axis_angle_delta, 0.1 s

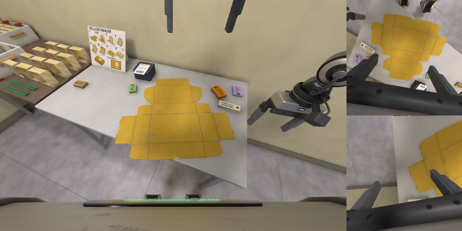R 324 -329 192, -4 10 -99, 17 98 10, 110. L 399 -55 455, 0 0 -100, 0 100 0, 110. Base. Head 0 54. Camera 113 0 540, 58 0 -81, 0 -100 0

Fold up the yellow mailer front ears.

right position: 0.2 2.7 -3.0; rotation: -0.37 -0.18 0.91 2.7
left position: 0.0 0.0 0.0
base: 0.0 0.0 0.0
